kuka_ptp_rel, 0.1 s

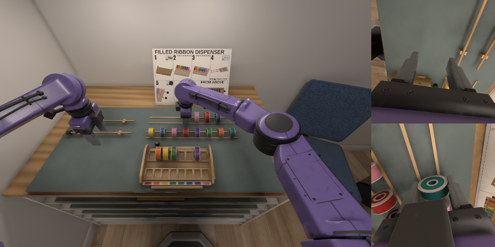R joints 91 1 77 49 -67 -84 -16, 661 -1 45, 26 0 -97, 97 0 26, 55. L joints 109 71 79 110 -44 -114 -13, 467 323 145, 0 0 -100, 100 0 0, 57. Torso joints 699. Base. Camera 129 0 593, 66 0 -75, 0 -100 0

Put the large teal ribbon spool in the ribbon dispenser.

R: PTP_REL {A1 0.82, A2 0.30, A3 1.39, A4 0.40, A5 0.47, A6 -1.99, A7 0.66}
R: GRIP(44.8)
L: PTP_REL {A1 -0.05, A2 0.04, A3 -0.01, A4 0.07, A5 -0.09, A6 0.08, A7 -0.02}
